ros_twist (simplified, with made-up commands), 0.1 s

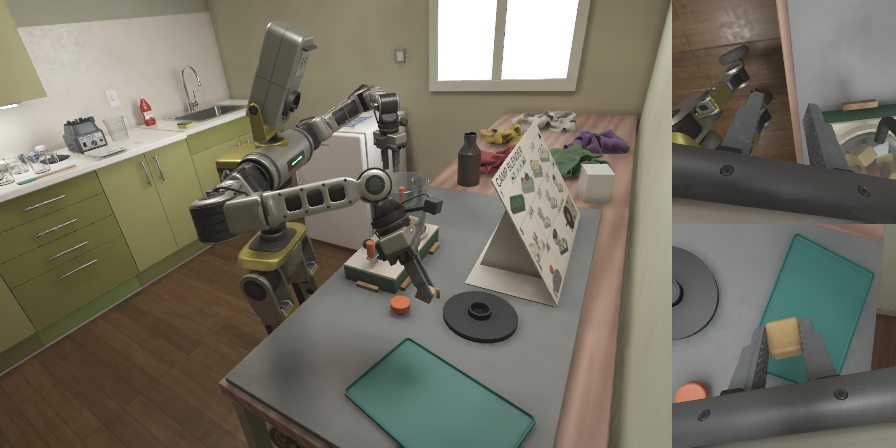R 546 -429 1141, 47 -25 -84, 4 -95 30, 29. L 351 204 1129, 0 0 -100, 80 -60 0, 39. Base. Camera 620 -995 1589, -34 82 -47, 94 32 -12

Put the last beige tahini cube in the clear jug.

right_twist: {linear: {x: -0.083, y: 0.241, z: 0.089}, angular: {x: -0.05, y: 0.49, z: 0.60}}
right_gripper: {position: 0.026}
left_twist: {linear: {x: 0.000, y: 0.000, z: 0.000}, angular: {x: 0.00, y: 0.00, z: 0.00}}
left_gripper: {position: 0.039}
cmd_vel: {linear: {x: 0.000, y: 0.000}, angular: {z: 0.00}}
